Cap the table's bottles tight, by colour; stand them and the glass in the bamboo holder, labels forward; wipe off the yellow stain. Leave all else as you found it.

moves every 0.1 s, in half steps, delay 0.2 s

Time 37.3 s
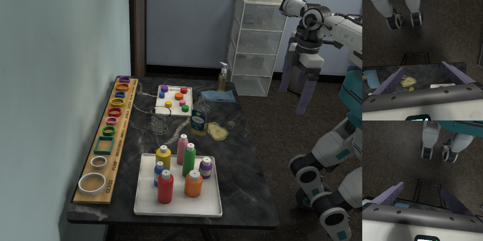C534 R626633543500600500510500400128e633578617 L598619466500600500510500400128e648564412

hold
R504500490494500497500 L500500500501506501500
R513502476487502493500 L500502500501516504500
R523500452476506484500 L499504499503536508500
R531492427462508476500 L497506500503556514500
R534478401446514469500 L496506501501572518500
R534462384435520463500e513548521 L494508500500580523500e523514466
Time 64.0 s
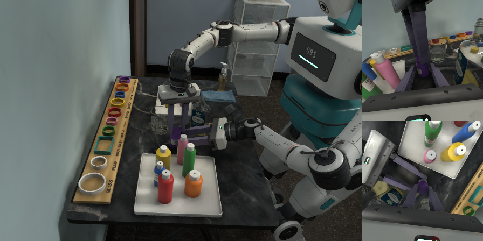C534 R507658471500600500403500475033e544590536 L508665471408534519520501598051e600622392

L555452499
R500494500 L538462499
R500484500500498500500 L524476499
R500466500500494500500 L511488500
R500448500500490500500
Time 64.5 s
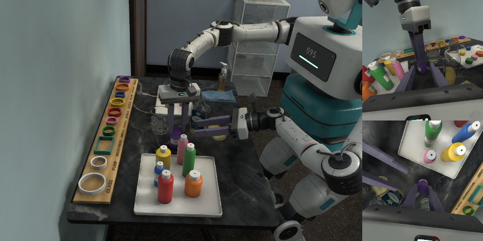C534 R507657471500600500403500474033e544590536 L524652470408534519520501598051e605619385

R500430500500484500500
R500418500500476500500
R499414501500472500500
R496416507500470500500e508452497
R490430524500468500500
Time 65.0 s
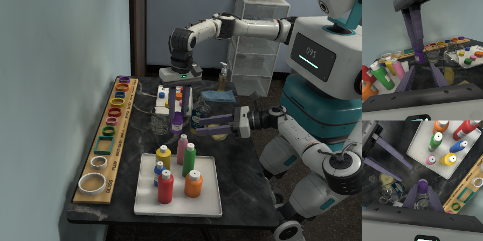C534 R507642471500600500408500462033e544582536 L525651470408534519520501598051e605618385

R482450544500466500500
R470472569500464500500
R462486589500464500500
R457494596500464500500
R459500598501464499500
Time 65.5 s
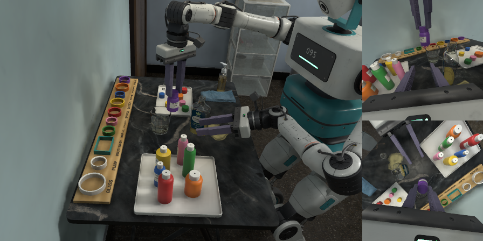C534 R501625483500600499427499432033e544574542 L525652470408534519521501598051e605618385

R460510593503464500500e500502557
R460522590501462501500e500504554
R462538586500462500500
R465554583500464500500
R465562581501464501500
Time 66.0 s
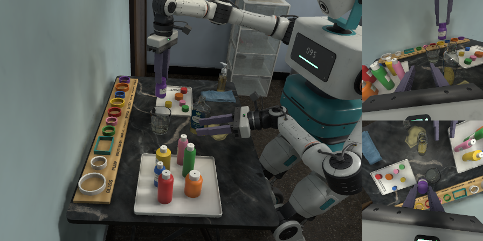C534 R491627507500600500452500412033e543575559 L525651470408534519521501598051e605618385

R467562578501462501500
R466564576501462501500
R467564575500464500500
R472558565500470500500
R477550548501478501500
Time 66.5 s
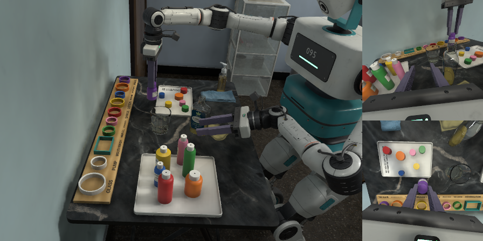C534 R480646531500600500489500401033e544584570 L525651470408534519520501598051e605618384

R487540527501486501500
R496530513
R499518504500498500500
R500510500e499496499
R499504499 Le497494500
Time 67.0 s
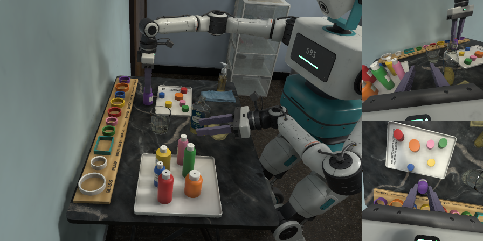C534 R476658541500600500504500400033e544590572 L525652470408534519520501598051e605618385

R500502500
hold
hold
R500502500500500500512
hold
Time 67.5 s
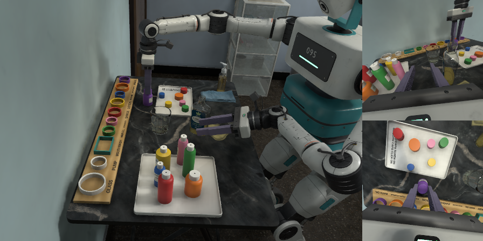C534 R476658541500600500504500400033e544590572 L525651470408534519520501598051e604618385

hold
hold
R501498499 L499500499500500500492
R501492499 L497500489501496501500
R503488500500502500500 L494500475501490501500
R516484501500508500500 L489502455500480503500
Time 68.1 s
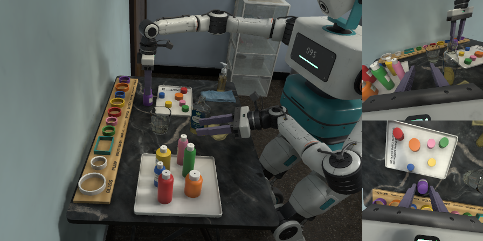C534 R476659541500600500504500400045e544590572 L525652470408534519521501598051e605618385

R531484500500516500496 L482502436499472507500
R555490499500526500500 L480502429500470511500
R579498497500538500500 L483502429500470511500
R598510499499548499500 L489502446501478510500
R609520499497554497500 L492500469501488507500
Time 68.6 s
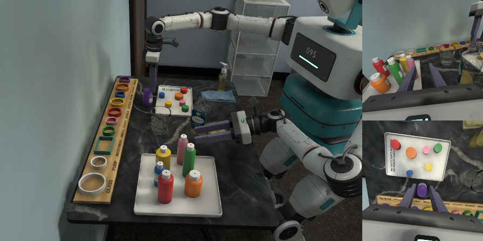C534 R483655541500600500492500400045e547588581 L522652456404529501501501600043e607621384

R602520497500548497500 L496500484500494503500
R583518499500540497500
R555512499497528497500
R533508499497516497500
R516504499500508497500
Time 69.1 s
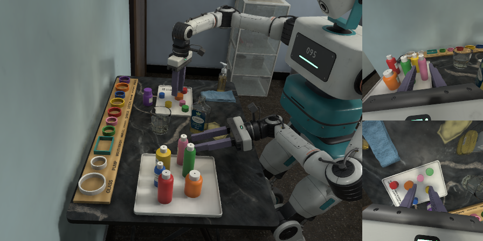C534 R507658541499600501453500412041e557591599 L520652448404524490489500599043e609623384

R506502500
hold
hold
R500506500 L493502499
R500516500 L483504497
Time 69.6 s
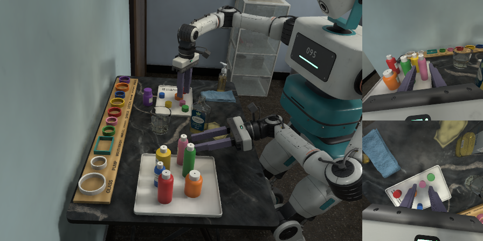C534 R514660541500600500443500418041e558592601 L520652448404524490489500599043e608623384

R500528500e500502500 L472506497
R501536501 L465508496
R501536501 L460510494
R500534500 L462510496
R500524500 L472508497
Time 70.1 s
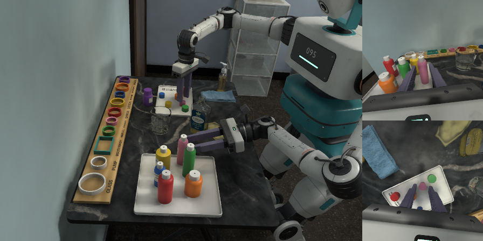C534 R514666541500600500443500418041e558593601 L513654447404524490489500599043e607623386

R500514500500500500475 L483504497500500500478
L492500500
hold
R500500500
hold
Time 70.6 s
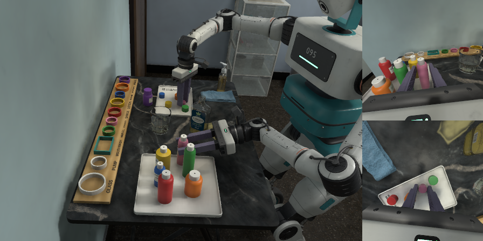C534 R514671541500600500443500418033e558595601 L507655446404524490489500599043e605623387

hold
hold
R500494500 L500494500e494492500
R500486497500498500500 L500486500
R497470492500494500500 L499472504500504500500
R494458480500488500500 L499462513500508500500
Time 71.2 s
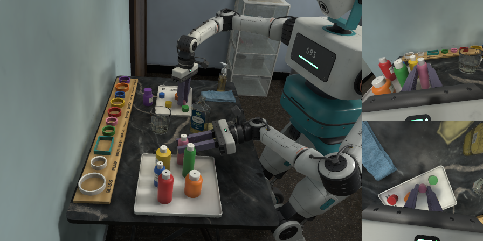C534 R514670541500600500443500418027e558595601 L507654446404524490489500599031e604622387

R487444462500476500500 L494466531500516500500
R482434442500464500500 L490478552500522500500
R477436421501454501500e458472432 L483498574499526501500
R478444401501444501500e456472416 L481518589500528500500
R479454391500440500500e459476405 L484528581500524500500
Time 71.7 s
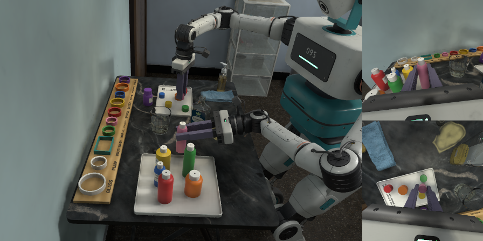C534 R511656530500600500464500407027e553591595 L505647455403524503503500600031e603617386

R483462384500440500500 L490530561500518500500
R485466380499440501500 L496530535500512500500
R487470380499440501500 L497526514
R487472380499442501500 L499516504
R487472383500444503500 L501508501
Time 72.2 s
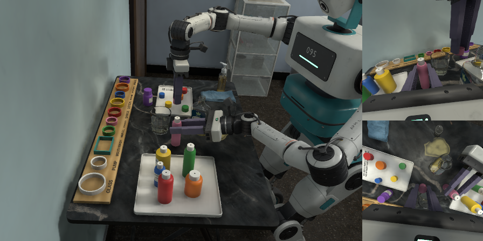C534 R506644499501600500520500402027e543585567 L502655472405524519520501598031e598620393

R489476398500450503500 L501504499
R490482417499458501500
R492488443499472501500
R494492466500484503500
R497496486499492501500
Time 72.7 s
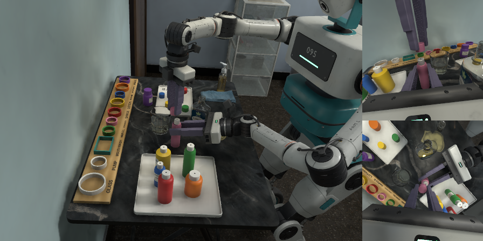C534 R504638471501600500562500422027e545581534 L502656472405524520520500598031e598622394

hold
hold
hold
R506508506
R513516513e491500531
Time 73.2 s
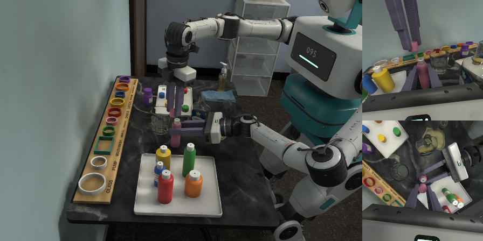C534 R503637468500600500566500425027e547580528 L502656472405524520520500598031e598622394

R514520517e490506538
R516518516500500500500e490512533
R510520510e494510520
R503520503
R499518499
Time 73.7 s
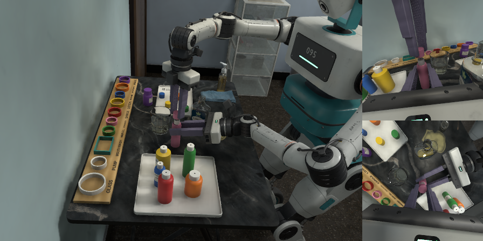C534 R506641471500600500566500425027e544582535 L502656472405524520520500598031e598622393

R499516499
R499512501
hold
R500500500
hold
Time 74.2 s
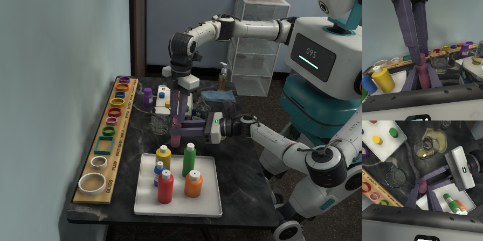C534 R507646472500600500566500425027e544584536 L502656472405524520520500598031e598622393

hold
R500504500
R500510500
R500516500
R500520500
R499526501
R499534501
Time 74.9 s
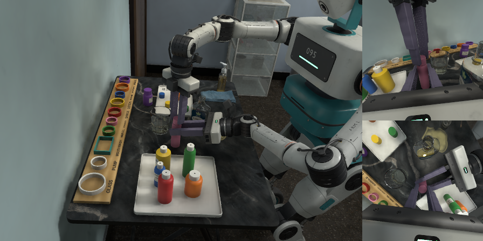C534 R507647471500600500566500425027e544585536 L502656472405524520520500598031e598622393

R499538501
R499542501
hold
R500542503
hold
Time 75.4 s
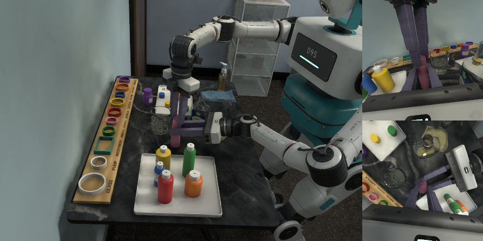C534 R507648471499600499566500425027e544585537 L502656472405524520520500598031e598622394

R500540503
R500538503
R500530503
R500520503
R500510503
R500502503
R500500503
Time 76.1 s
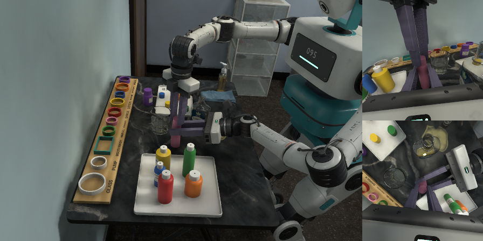C534 R507648471499600499566500425027e544586537 L502656472405524520520500598031e598622393

hold
hold
L500500500500500500500
hold
hold
hold
L500500500
hold
hold
hold
L500500500500500500513
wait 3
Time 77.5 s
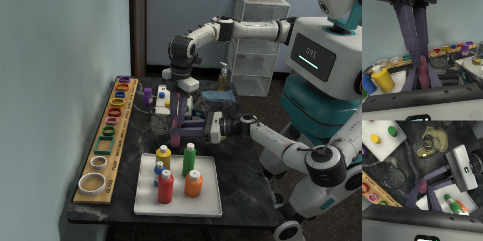C534 R506648471500600500566500425027e544585537 L502656472405525520520500598031e598622394

hold
hold
L503500500
L508500497
L516498496
L530494493499502501500
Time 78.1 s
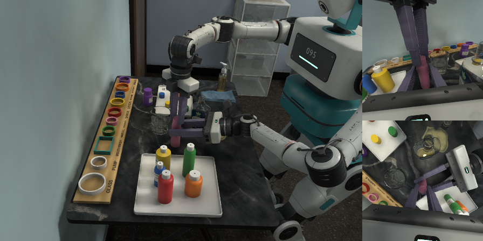C534 R506648472500600500566500425027e544585537 L502656472405524520520500598044e598622393

L547486490499506501540
L565474483500512500540
L576464480500516500540
L576462480500520500540
R500498500500506500500 L566464485500522500526
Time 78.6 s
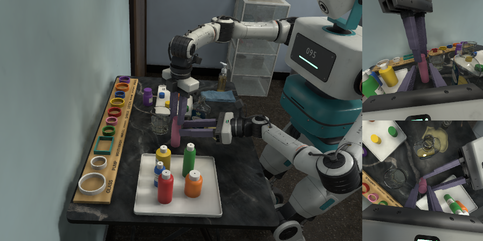C534 R506648472500600500566500425027e544585537 L513653470406524524525500597045e604620386

R500496500500526500500 L548472489500516500500
R500494500500550500500 L528484494500510500500
R500494500500578500500 L511494497
R500498500500598500500
R500500500500606500500e500496497 L500500500
